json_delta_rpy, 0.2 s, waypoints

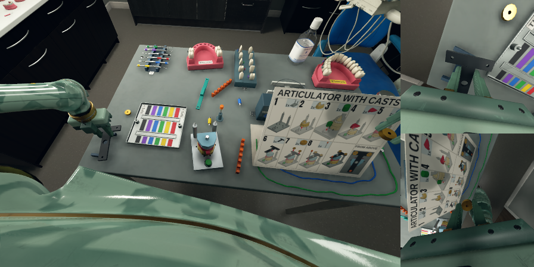R 364 -316 311, 0 0 -100, -77 -64 0, 23. L 306 447 57, -1 1 -100, 39 -92 -1, 29. Base. Head 15 60. Camera 102 18 592, 48 13 -87, 26 -97 0

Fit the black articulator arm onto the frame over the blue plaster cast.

{"right": {"position": {"x": 0.2, "y": -0.3, "z": -0.1}, "grip": 0.14}, "left": {"position": {"x": 9.8, "y": -31.6, "z": 32.6}, "rotation": {"roll": 0.0, "pitch": 0.2, "yaw": 0.0}, "grip": 0.19}, "base": {"forward": 0.1, "left": -0.1, "turn_left": 0.0}, "head": {"pan": 0.0, "tilt": -0.1}}
